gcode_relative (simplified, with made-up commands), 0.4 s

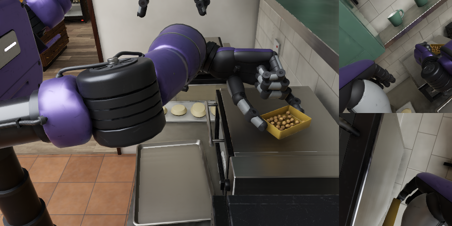R 889 -8 313, 44 -79 -42, 87 49 0, 71, tips 26 15 218, 26 146 219, 11 79 109, -18 75 98, -39 73 89. L 593 300 532, 0 1 -100, -100 0 0, 168, tips 26 19 216, 37 -182 218, 7 -183 219, -22 -184 213, -49 -181 180. Camera 638 -681 774, -6 83 -55, 100 4 -5

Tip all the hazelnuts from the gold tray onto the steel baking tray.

T1 G91 G1 X-11.6 Y4.5 Z6.7 A0.7 B0.0 C0.0 S56.2
